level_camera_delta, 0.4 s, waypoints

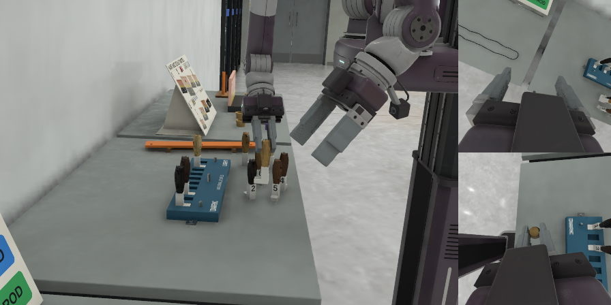R 95 308 1065, 8 75 -65, -99 1 -12, 22. L 131 197 697, -61 79 -10, -18 -1 98, 94. Base. Camera 474, 1 29 96, 100 -3 0

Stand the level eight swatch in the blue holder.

R472474526500552500490 L500500500500500500500 B500500500
